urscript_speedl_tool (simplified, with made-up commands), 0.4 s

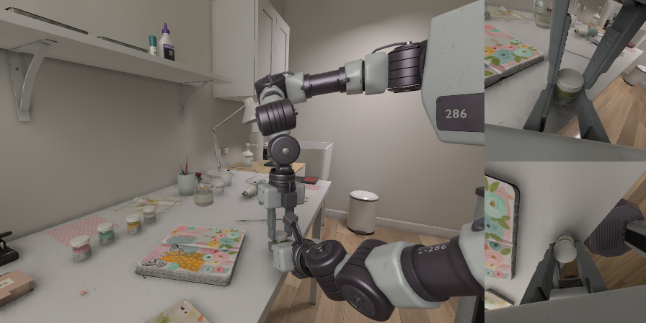R 97 297 557, 0 100 0, 93 0 37, 37. L 96 323 562, -26 33 91, 96 0 27, 36. Camera 339, 0 18 98, 100 0 0

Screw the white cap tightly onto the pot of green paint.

right: speedl(in_tool([-0.001, 0.001, 0.000, 0.00, 0.01, 1.97]), a=5)
right: rq_move(255)
left: speedl(in_tool([0.000, -0.001, 0.000, 0.23, 0.00, -0.08]), a=5)
left: rq_move(255)
